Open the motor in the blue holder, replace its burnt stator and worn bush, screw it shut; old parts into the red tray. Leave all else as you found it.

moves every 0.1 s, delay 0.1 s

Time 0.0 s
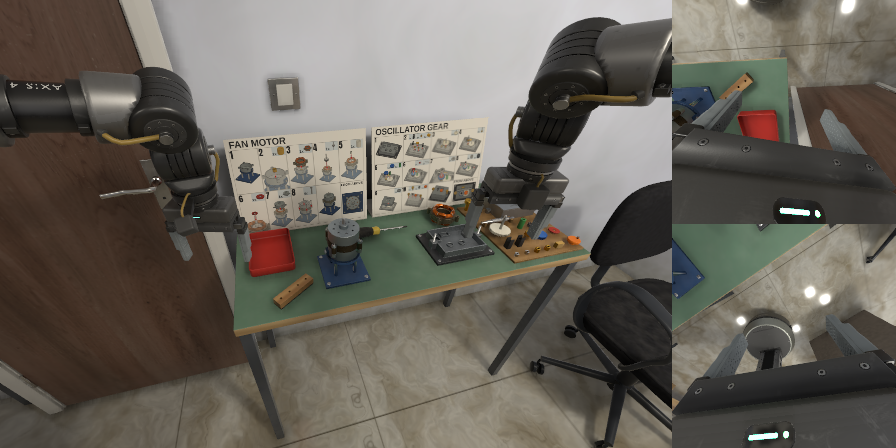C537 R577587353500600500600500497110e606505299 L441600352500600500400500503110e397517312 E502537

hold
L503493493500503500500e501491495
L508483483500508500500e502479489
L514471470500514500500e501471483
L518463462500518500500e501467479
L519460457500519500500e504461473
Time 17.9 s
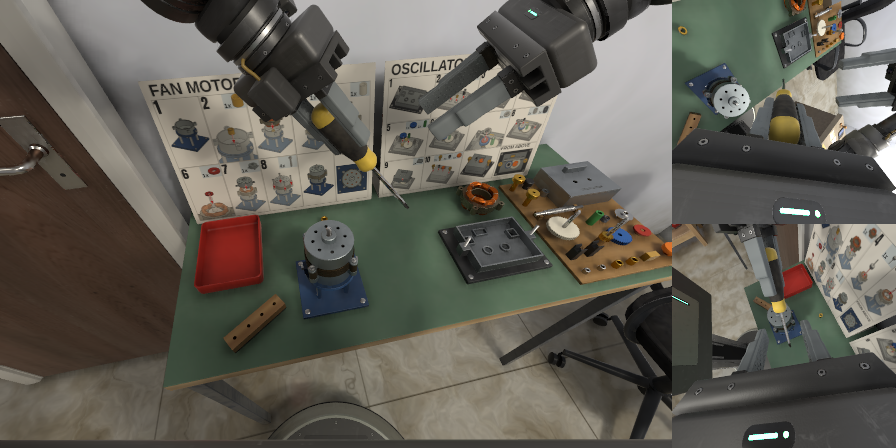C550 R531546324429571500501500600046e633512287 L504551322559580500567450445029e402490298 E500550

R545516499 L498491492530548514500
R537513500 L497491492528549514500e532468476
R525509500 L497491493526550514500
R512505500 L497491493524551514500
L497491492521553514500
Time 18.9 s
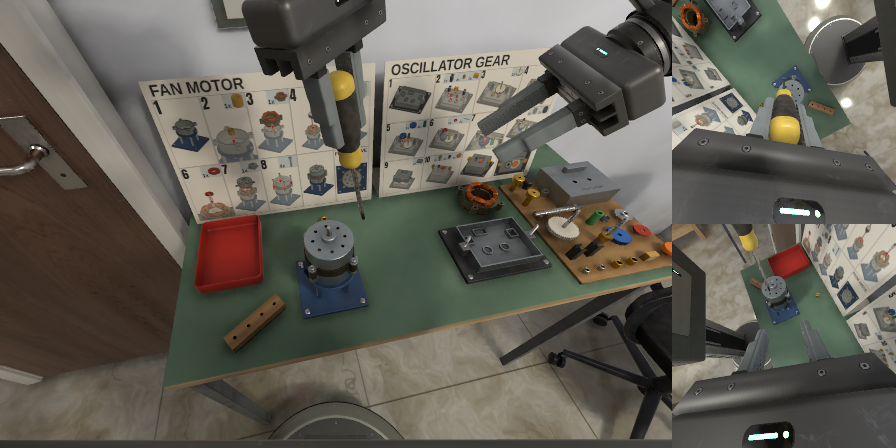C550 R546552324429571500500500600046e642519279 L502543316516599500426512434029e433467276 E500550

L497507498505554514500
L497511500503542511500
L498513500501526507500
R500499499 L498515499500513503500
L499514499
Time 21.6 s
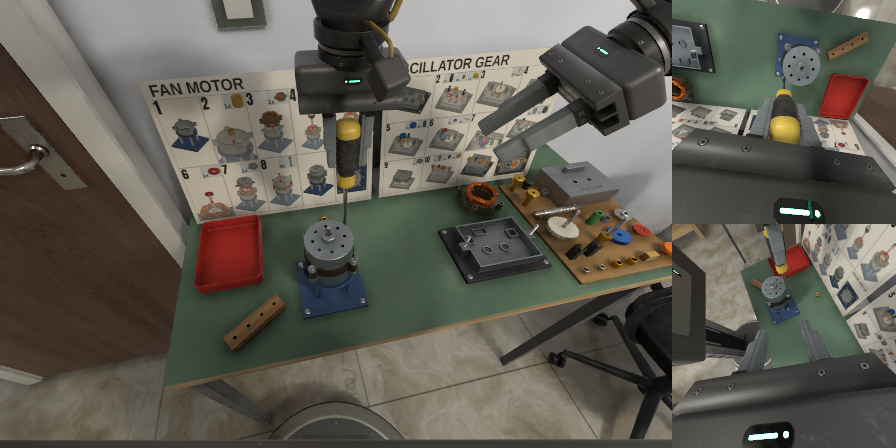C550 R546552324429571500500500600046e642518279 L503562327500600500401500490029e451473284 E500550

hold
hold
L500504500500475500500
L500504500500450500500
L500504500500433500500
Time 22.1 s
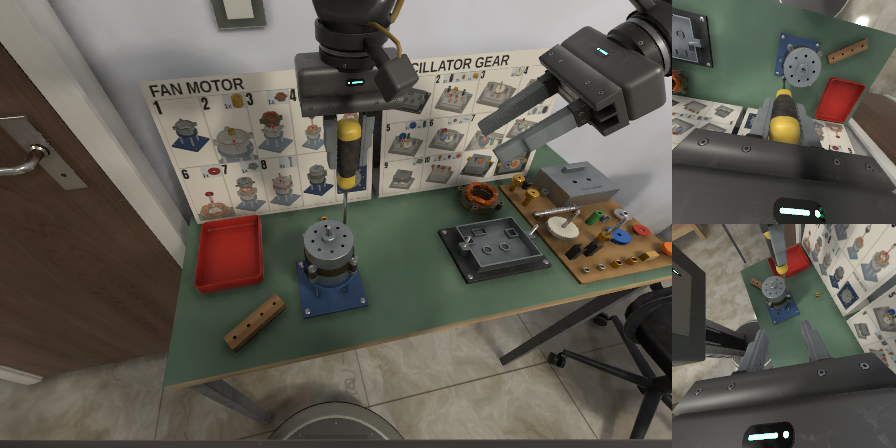C550 R546552324429571500500500600046e642519279 L503562327499600501407500463029e451474286 E500550

L500504501499430499500
L500504501499430499500
L500504501500430499500
L500504500500430499500
L501504501500430499500
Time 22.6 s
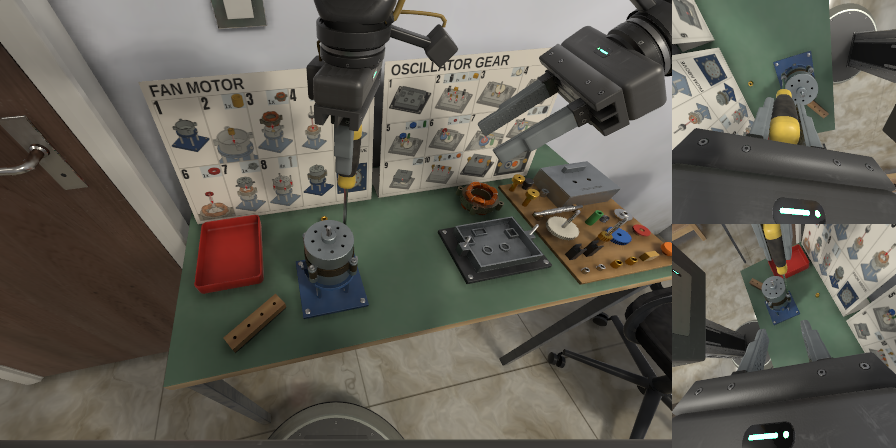C550 R546552324429571500500500600046e642519279 L503562327499600500494500400029e447479294 E500550

L500504501500431499500
L500504501500430499500
L500504501500430499500
L500504502500430499500
L500504502500430499500e497507508
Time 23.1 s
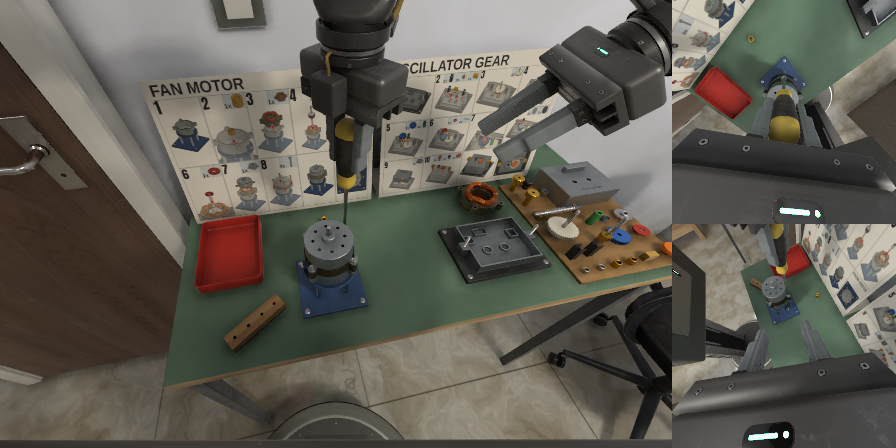C550 R546551324429571500500500600046e642519279 L503562328500600500587500451029e445485300 E500550

L500504502500430499500e498503504
L500504501500429499500e498501501
L500504501500430500500e499502501
L500504501500430500500e499503502
L500504501500430500500e499501502
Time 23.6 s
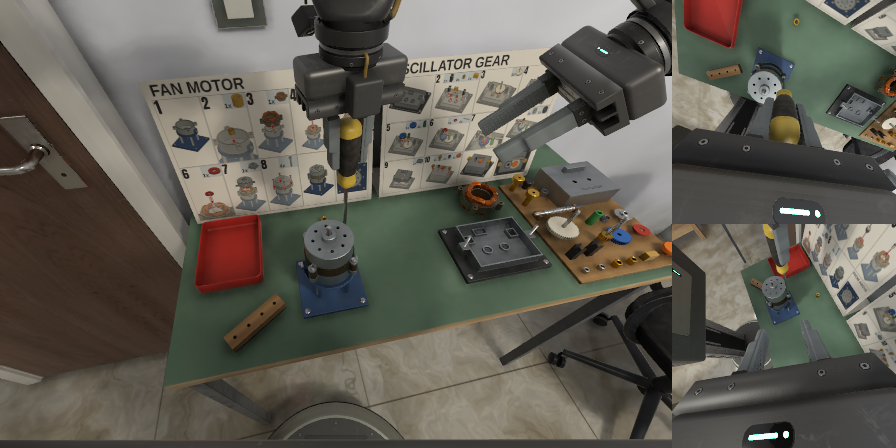C550 R546551324429571500500500600046e642518279 L503561328500600500582500557029e445485301 E500550

L499504500500430500500e498502503
L499504500500431500500e498501502
L499504500500430500500e499502502
L500504501500434500500e500501501
L500504500500455500500e500502502
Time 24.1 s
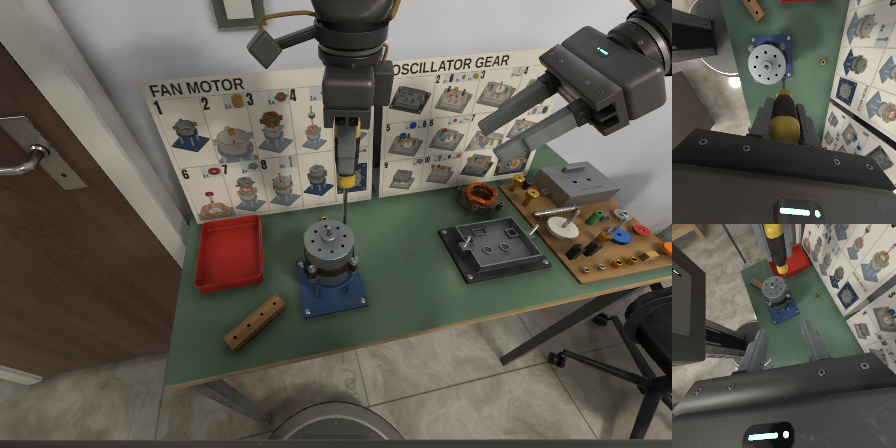C550 R546552324429571500500500600046e642519279 L503562328500600500485500599029e445485301 E500550

L500504501500479500500
hold
hold
hold
L500501500
L500498501500504500500
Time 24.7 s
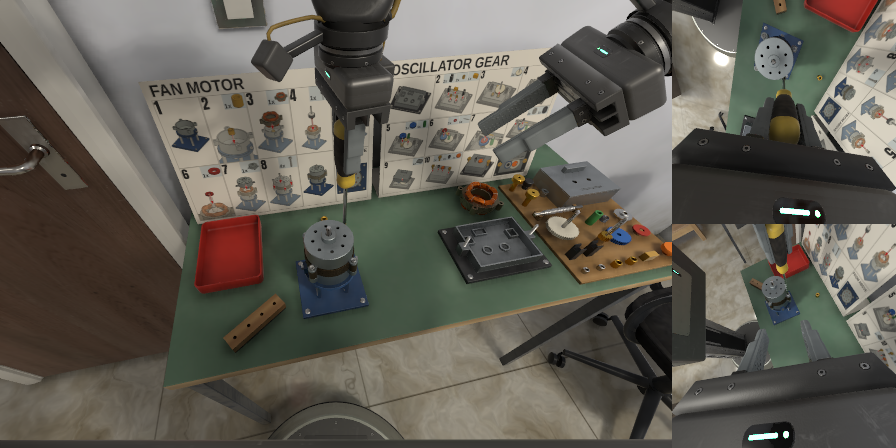C550 R546552324429571500500500600046e642519279 L503562328500600500467500595029e445485301 E500550

L500497501500525500500
L500496501500548500500
L500497500501564500500e502487485
L500498499501568500500
L500499499501568500500
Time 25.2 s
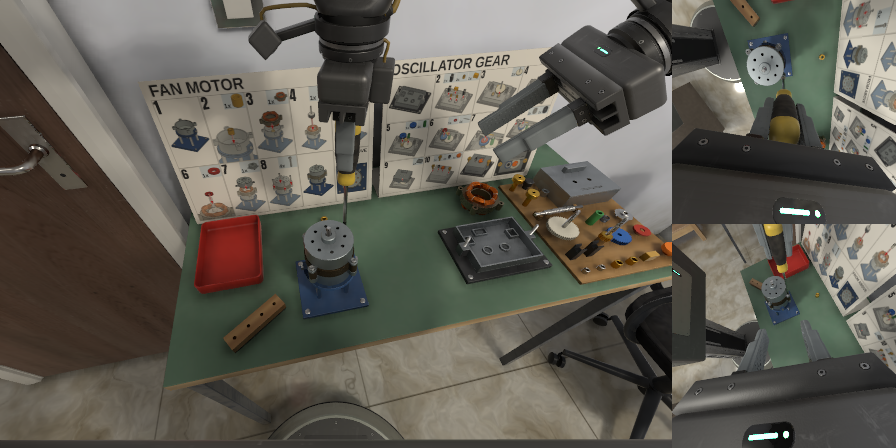C550 R546551324429571500500500600046e642518279 L503561328500600500538500592029e446481296 E500550

L500500500500569500500e504489486
L500500501500569500500
L500499500500569500500
L500499499500569500500e506490485
L500499499500569500500
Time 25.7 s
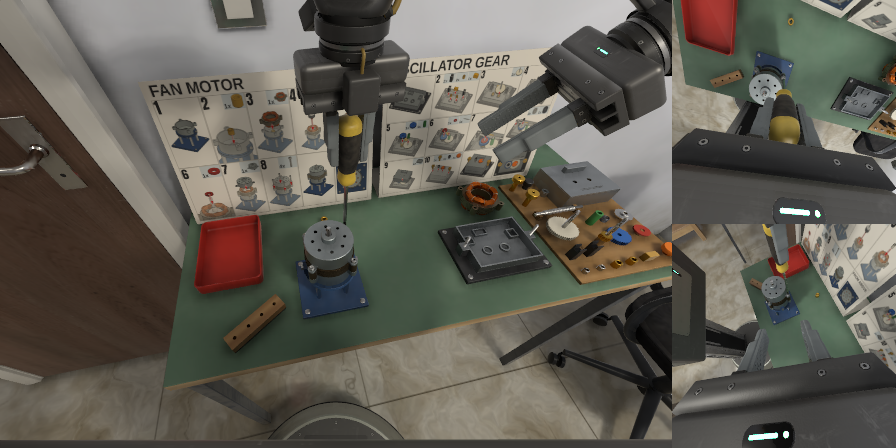C550 R546552324429571500500500600046e642518279 L503561328500600500600500505029e448476289 E500550

L500500500500568500500
L500500500500569500500e504496491
L500500500500569500500e502498496
L499500499500569500500e499500500
L500499499500569500500e500500500
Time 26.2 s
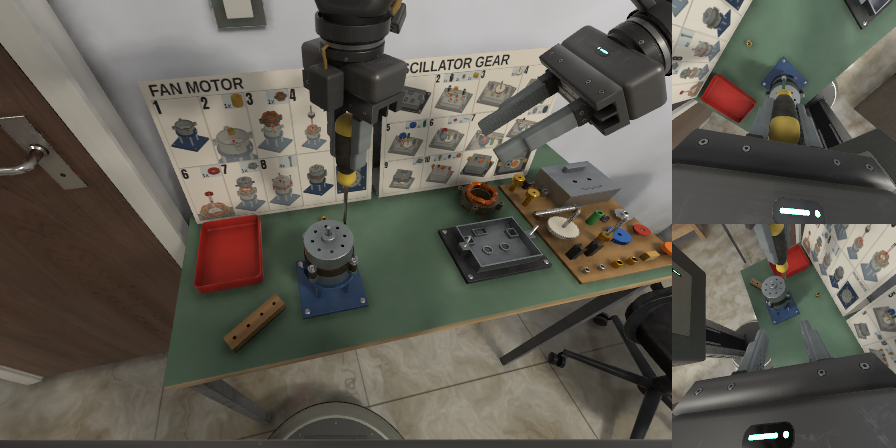C550 R546551324429571500500500600046e642518279 L503561328500600500548500412029e450474286 E500550

L500500499500569500500e500500500
L500499500500569500500e501500499
L499500500499569500500e500500501
L499500500499569500500e501500499
L499500500500569500500e501500499
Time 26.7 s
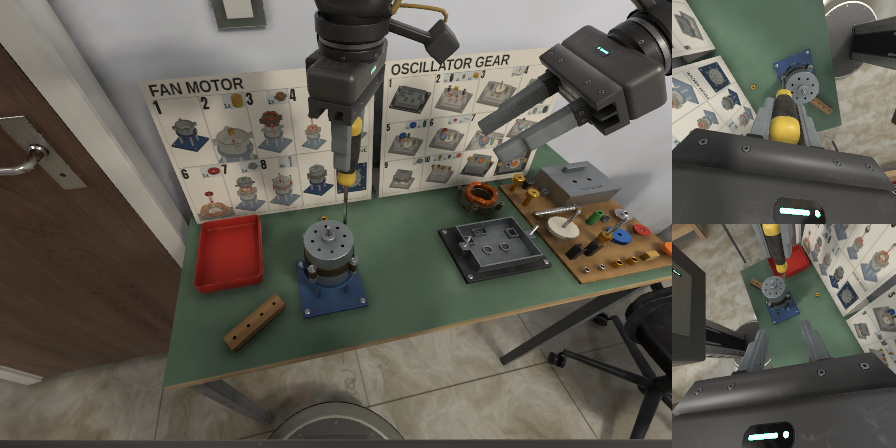C550 R546551324429571500500500600046e642518279 L503561327500600499442499418029e450474286 E500550

L500499500500570500500
L500499500500565500500
L499499499500544500500
L499500499500520500500
hold
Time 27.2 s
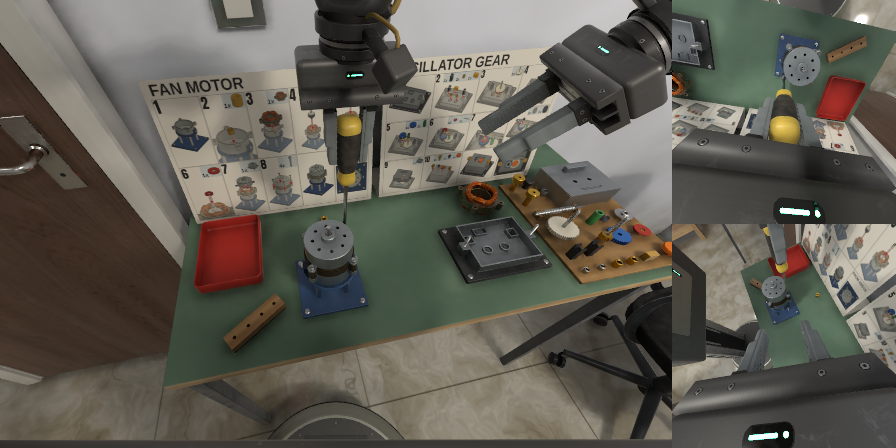C550 R546551324429571500500500600046e642518279 L503560327500600500401500489029e452472283 E500550

L500500500500501500500
hold
hold
hold
hold
L500504500
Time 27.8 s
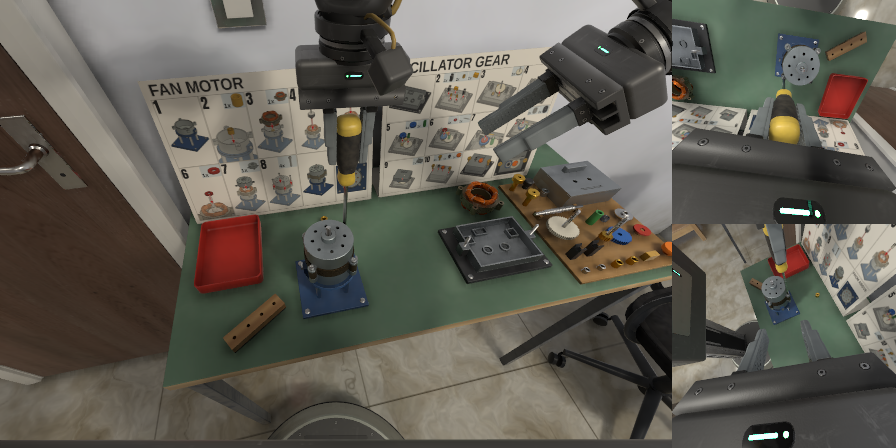C550 R546551324429571500500500600046e642518279 L503560327500600500401500490029e452472282 E500550

L500507500
hold
L500504500
hold
hold
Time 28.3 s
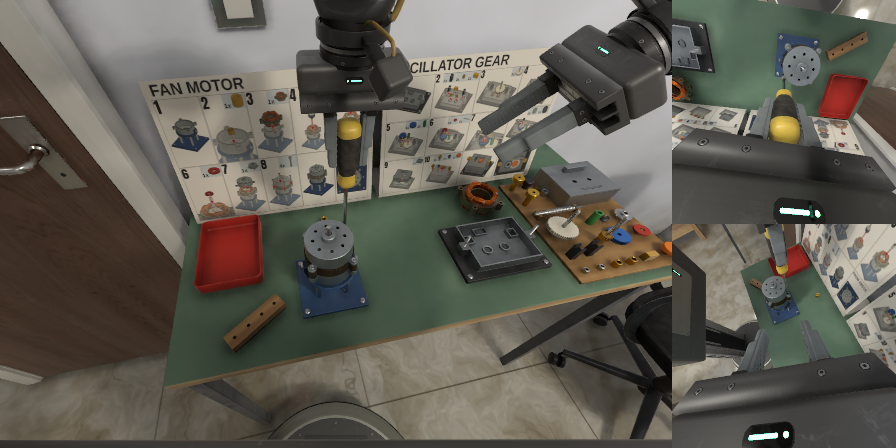C550 R546551324429571500500500600046e642518279 L503561328500600500401500490029e452473283 E500550

L500504500500475500500
L500504500500450500500
L500504501500433500500
L499504501499431499500
L499504501500430499500
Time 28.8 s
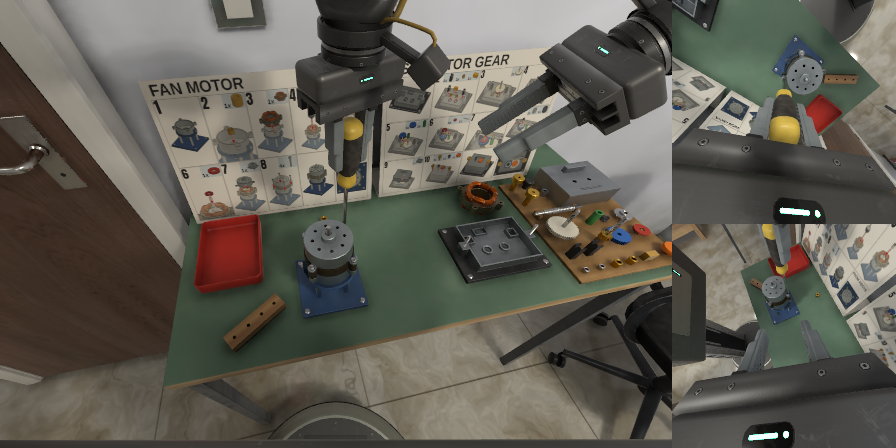C550 R546551324429571500500500600046e642518279 L503561328499600500432499426029e450475288 E500550

L500504501500430499500
L500504501500430499500
L500504501500430499500
L500504501500430499500
L500504502500430499500
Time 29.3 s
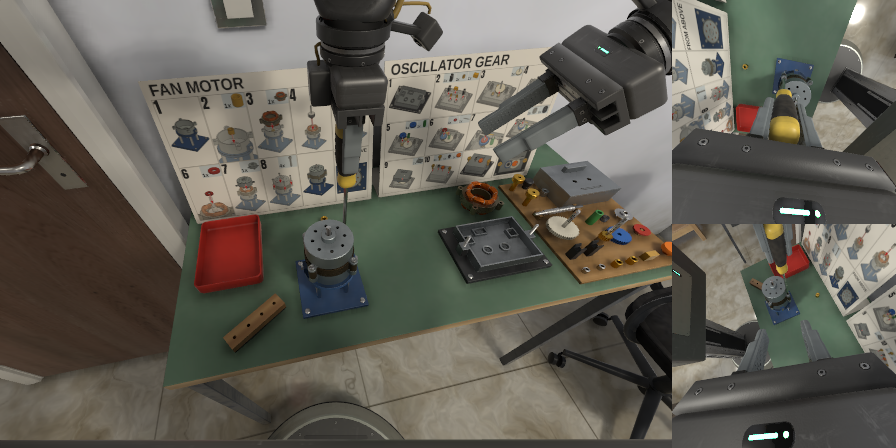C550 R546551324429571500500500600046e642518279 L503561328499600500537500407029e447480295 E500550

L500504502500430499500
L500504502500430499500e494512515
L500504501500430499500e495511514
L499504501500430499500e496506508
L500504501500430499500e497506506
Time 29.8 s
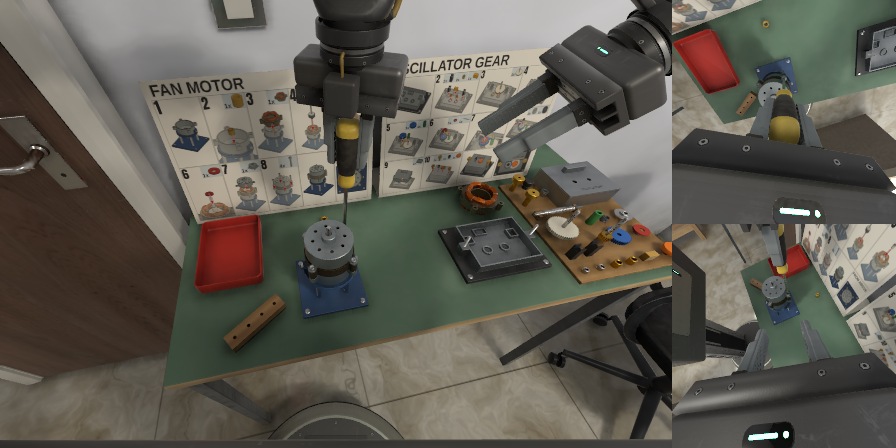C550 R546551324429571500500500600046e642519279 L503562328500600500600500493029e445484300 E500550

L499504501500430500500e498503503
L500504501500430500500e500502503
L500504501500430500500e499502503
L499504501500430500500e500501501
L499503501500430500500e499503502
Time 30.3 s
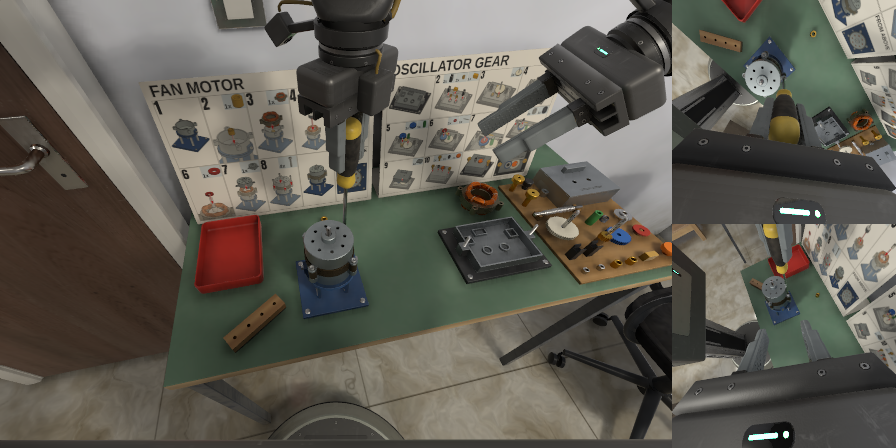C550 R546552324429571500500500600046e642519279 L503561328500600500549500587029e445485301 E500550

L499501501500430500500e500500500
L500498501500438500500
L500497500500480500500
L501496500501528500500
L500497500501560500500
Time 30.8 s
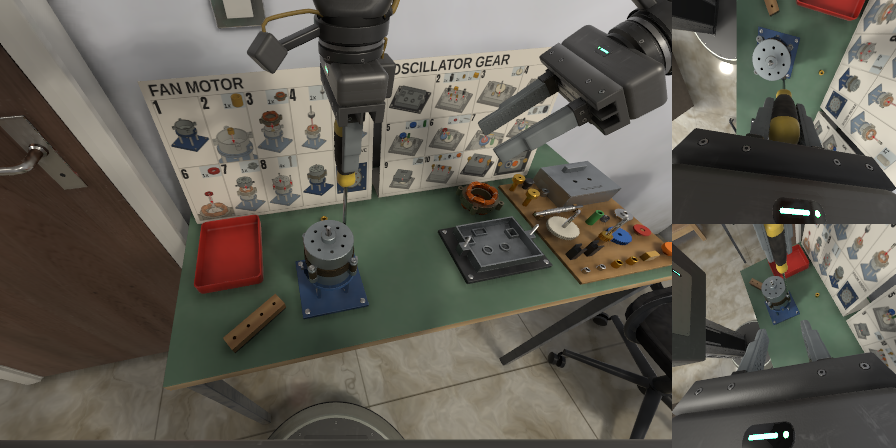C550 R546551324429571500500500600046e642518279 L503561328500600500496500600029e445484300 E500550

L500498499501568500500
L500499500500568500500
L500500500500569500500e504488485
L500500500500569500500
L500499500500569500500
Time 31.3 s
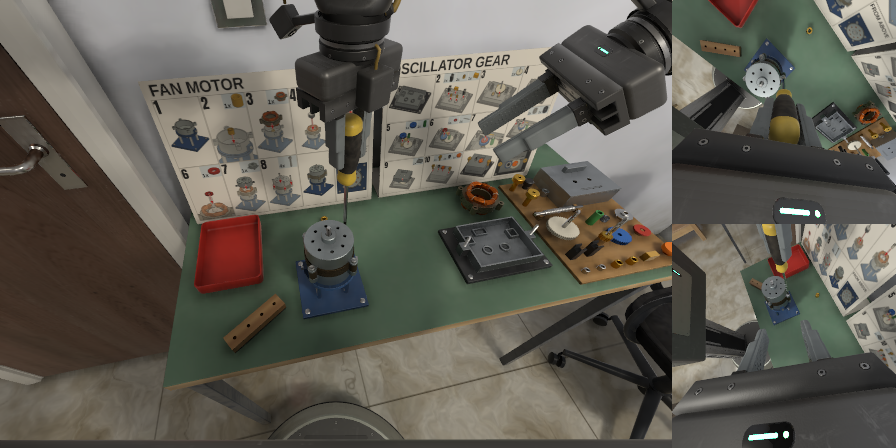C550 R546551324429571500500500600046e642518279 L503560328500600500588500548029e447479294 E500550

L500499499500569500500
L500499500500569500500
L500500500500570500500e506489484
L500500500500569499500
L500499499500569499500
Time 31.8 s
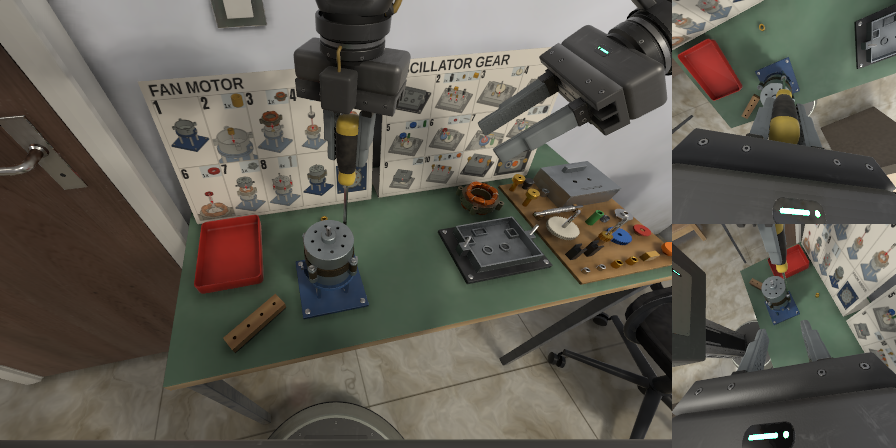C550 R546552324429571500500500600046e642518279 L503561328500600500581500442029e449475287 E500550

L500499499500569500500e503497493
L500499500500569500500e502499497
L500500500500569500500e500501501
L500500500500569500500e500500501
L499500499500569500500e500500500
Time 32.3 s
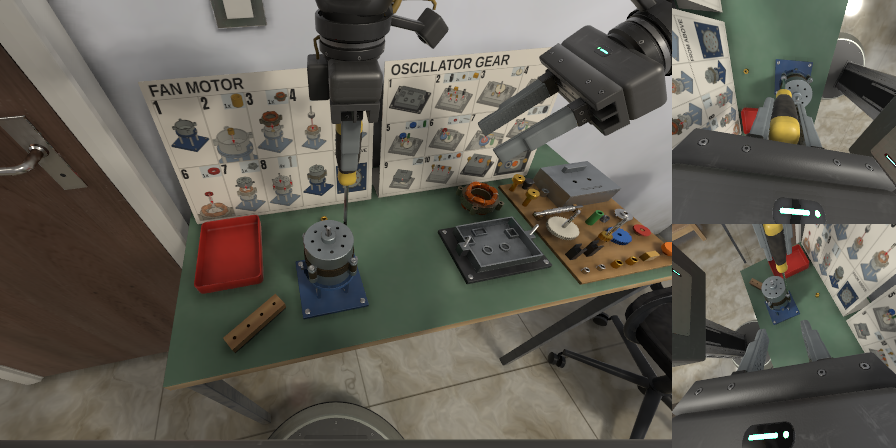C550 R546552324429571500500500600046e642518279 L504560327500600500483500401029e450474285 E500550

L499500499500569500500e500500500
L499500500500569500500e501500499
L500503500500569500500e501501501
L500507500500565500500
L500506500500544500500
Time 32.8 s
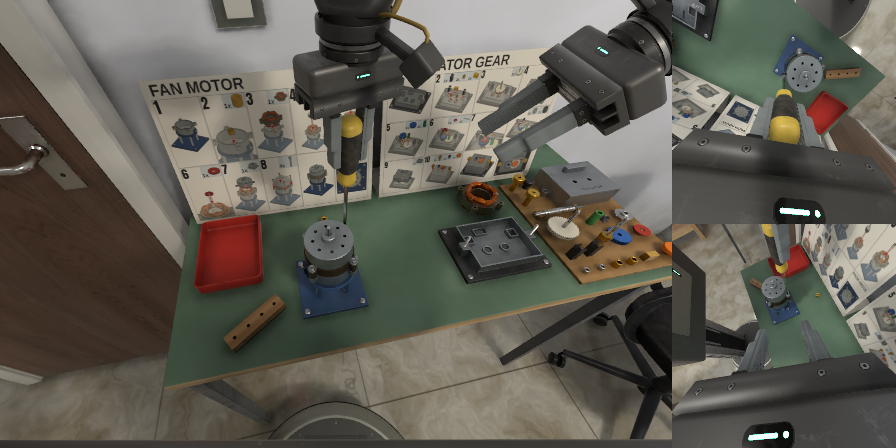C550 R546551324429571500500500600046e642518279 L503561327500600500404499471029e451474285 E500550

L500505500500521500500
hold
hold
hold
L500504500500475500500
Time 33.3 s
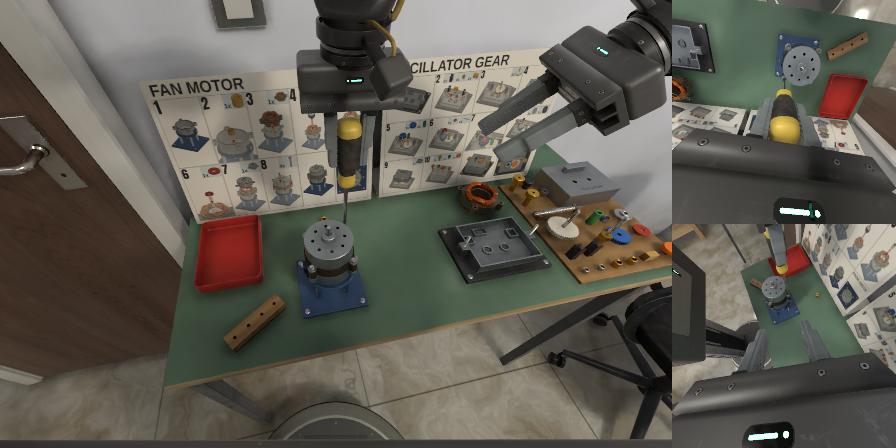C550 R546551324429571500500500600046e642518279 L503561328499600500401499490029e452473284 E500550

L500504500500450500500
L500504500500432500500
L499504501500429499500
L499504501500430499500
L499504501500430499500
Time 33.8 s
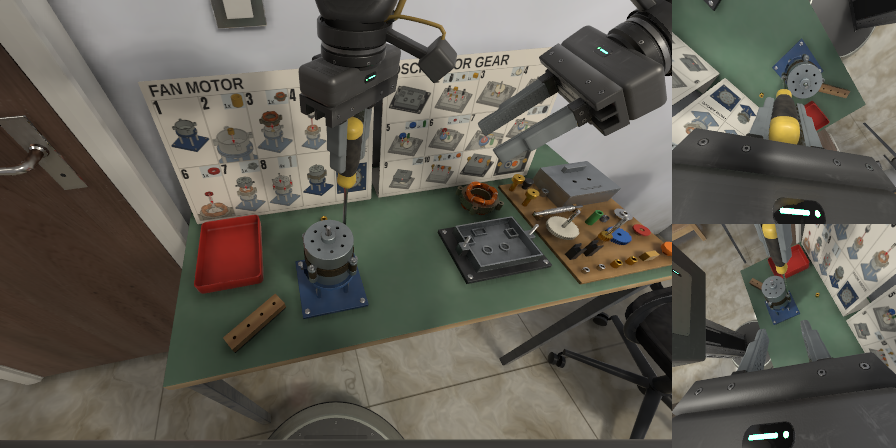C550 R546551324429571500500500600046e642518279 L503561328499600500450500413029e449477290 E500550

L500504501500429499500
L500504501500429499500
L500504501500429499500
L500504501500429499500e494512515
L500504501500430499500
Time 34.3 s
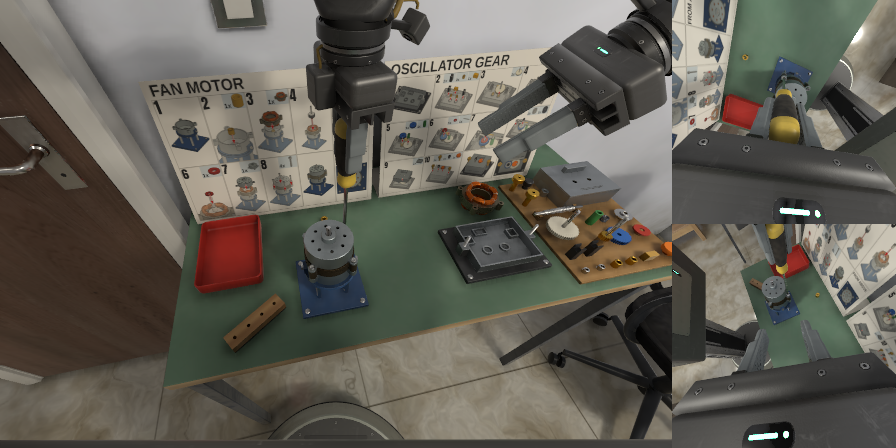C550 R546551324429571500500500600046e642518279 L503561328500600500557500418029e446482297 E500550

L500504502500430499500
L500504501500430499500e496509511
L499504502500429499500e496506507
L499504501500429499500e497501502
L500504501501429500500e498503503
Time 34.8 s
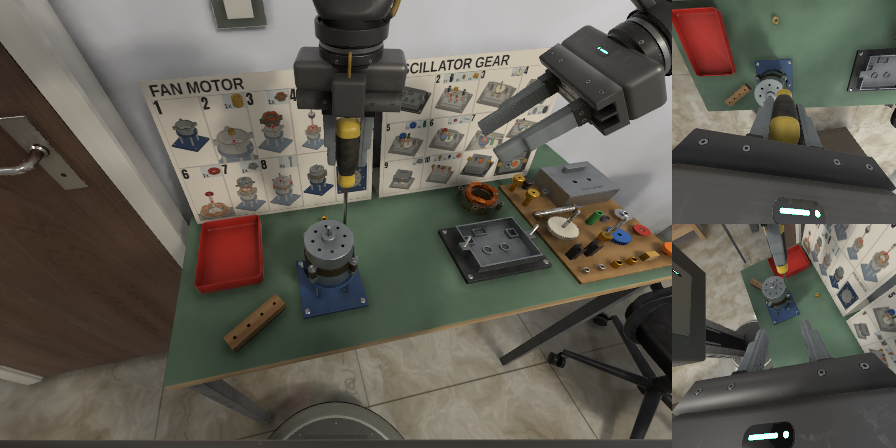C550 R546551324429571500500500600046e642518279 L503561328500600500599500516029e445485301 E500550

L500504501500430500500e500502502
L500504501500430500500e500501501
L500504501500429500500e499502502
L500503500501429500500e500501501
L500501500500429500500e500499499
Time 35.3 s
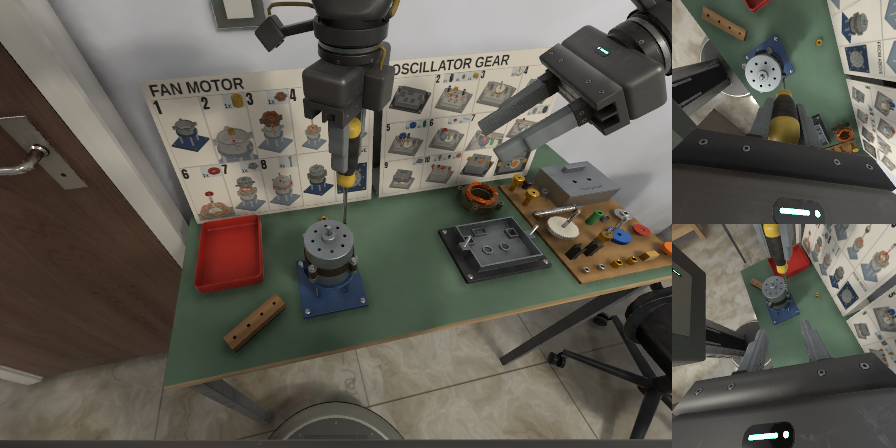C550 R546551324429571500500500600046e642518279 L503561328500600500528500596029e445485301 E500550

L499498501500438500500e501497497
L500497501500479500500
L500496500500527500500
L500497499501559500500
L500498499501568500500
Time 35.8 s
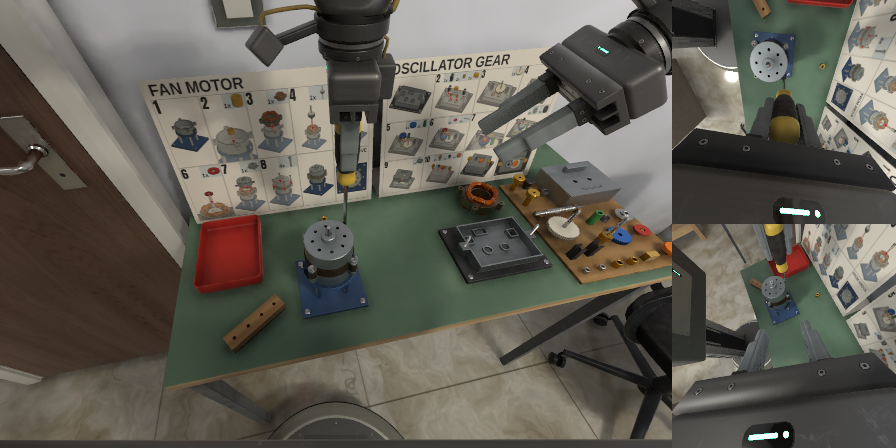C550 R546551324429571500500500600046e642518279 L503560327500600500517500599029e446482298 E500550

L500499500501569500500
L500500501500569500500
L500500500500569500500e505489485
L500500500500569500500
L500499499500569500500
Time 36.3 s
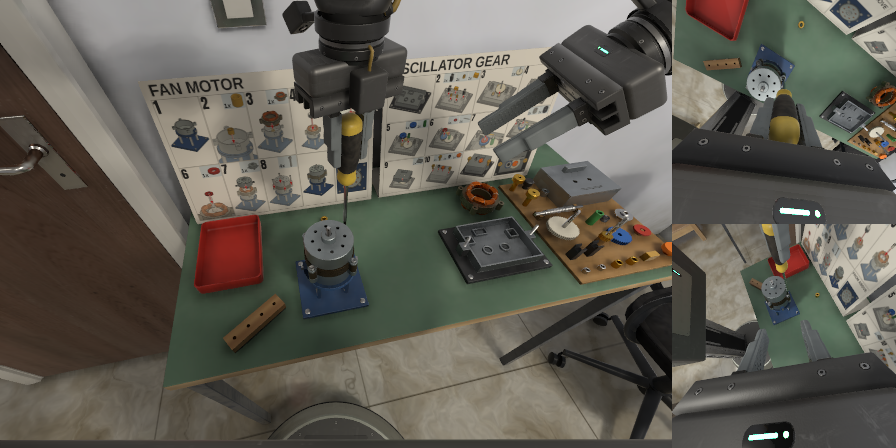C550 R546551324429571500500500600046e642518279 L503560328500600500596500527029e447477291 E500550

L500499499500569500500
L500499500500569500500e507490484
L500499500500569499500
L500500500500569500500e504495492
L500500499500569500500e501499499
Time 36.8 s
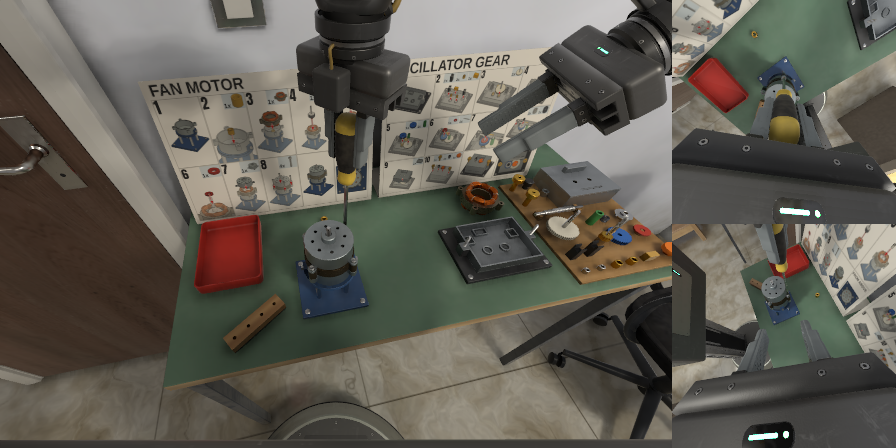C550 R546551324429571500500500600046e642518279 L503560328500600500567500425029e450474285 E500550

L500500500500569500500e500501502
L500499500500569500500e499501501
L500500500500569500500
L500499499500570500500e501500499
L500500499500569500500e501500500
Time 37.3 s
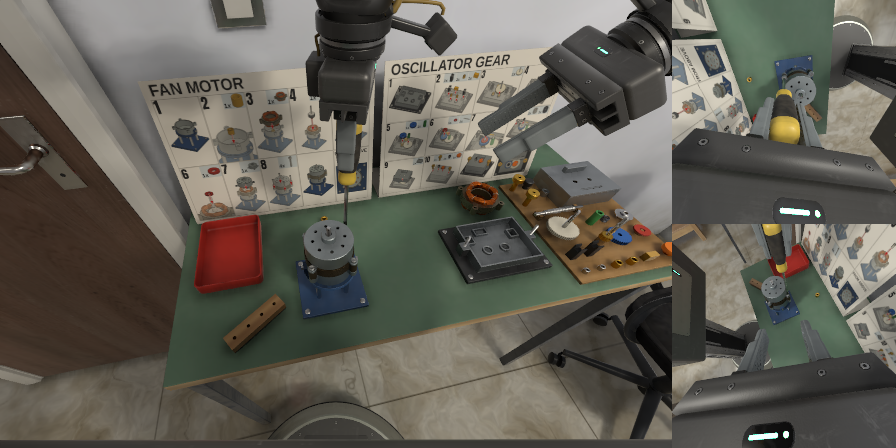C550 R546551324429571500500500600046e642518279 L504560327500600500461500408029e451473285 E500550

L499500500500569500500e499501502
L499504500500569500500
L499507500500565500500
L500506499500544500500
L500505500500521500500
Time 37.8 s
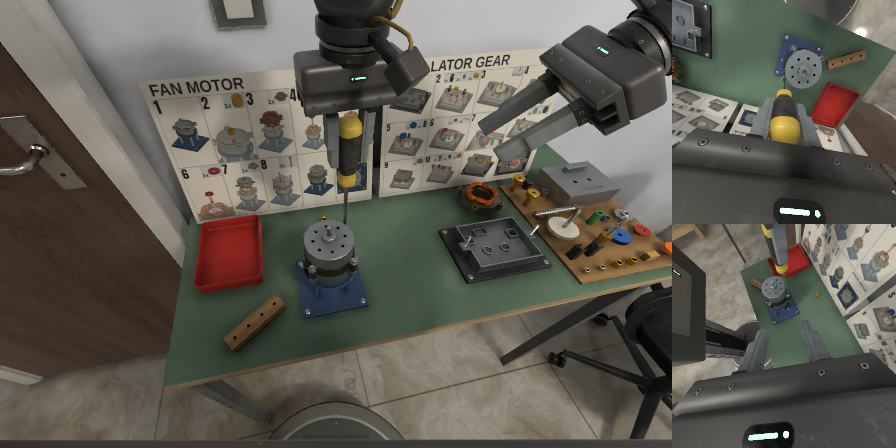C550 R546551324429571500500500600046e642518279 L503561328500600500401500485029e452473284 E500550

hold
hold
hold
L500504500500474500500
L500504500500449500500
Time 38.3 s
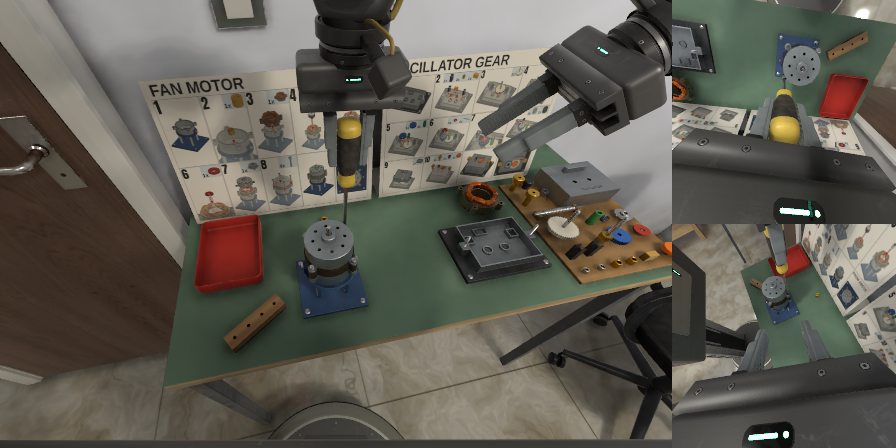C550 R546551324429571500500500600046e642519279 L503561328500600500402500483029e452473284 E500550

L500504501500432500500
L500504501499431499500
L500504501500430499500
L500504501500430499500
L500504501500429499500
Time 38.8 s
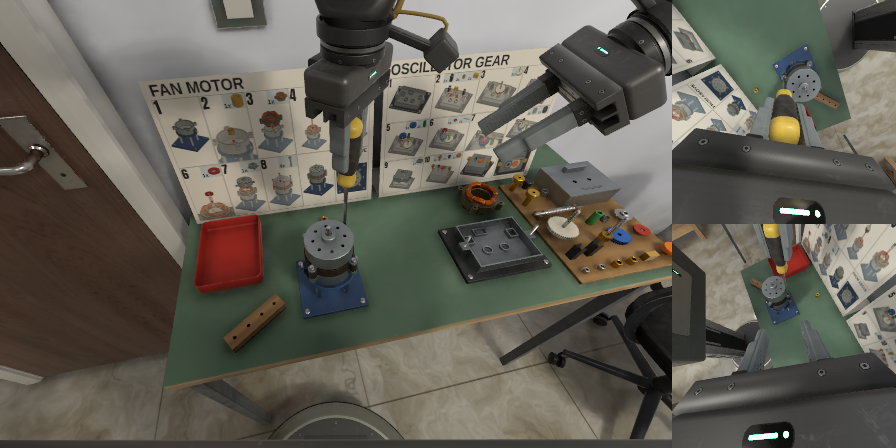C550 R546551324429571500500500600046e642518279 L504561328499600500471500404029e449477291 E500550

L500504501500429499500
L500504501500429499500
L500504501500429499500e493511515
L500504501500430499500
L500504501500430499500
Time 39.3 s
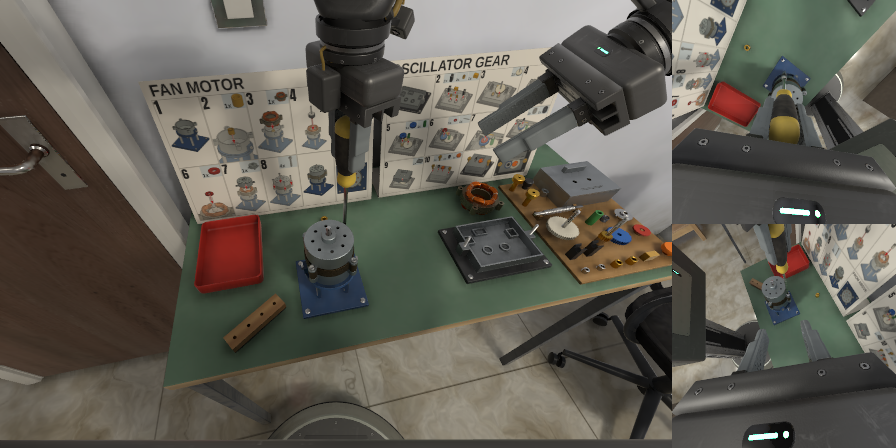C550 R546551324429571500500500600046e642518279 L503561328500600500574500432029e446482297 E500550

L500504501500430499500
L499504501500429499500e496508510
L499504501500429499500e497505506
L500504501500429500500e498502502
L500504501500429500500e500502502
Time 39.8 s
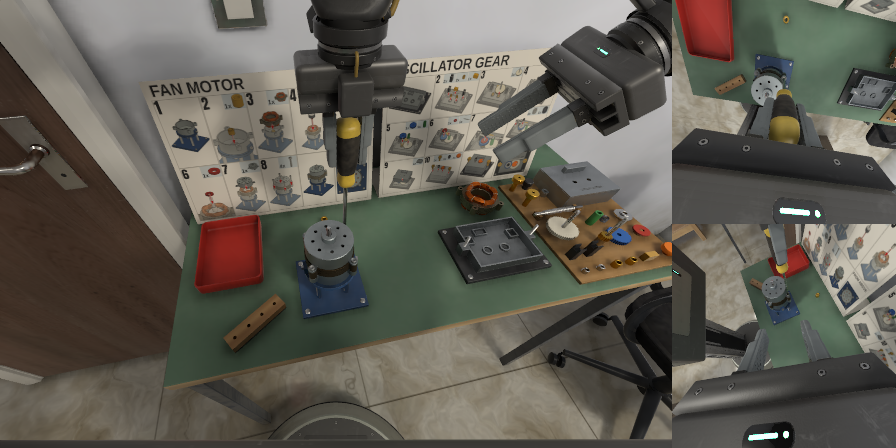C550 R546551324429571500500500600046e642519279 L503561328500600500593500537029e445485301 E500550

L500504501500430500500e500502502
L500504500500429500500e499501501
L500503500501429500500e500502502
L500501500500430500500e501500500
L500498501500438500500
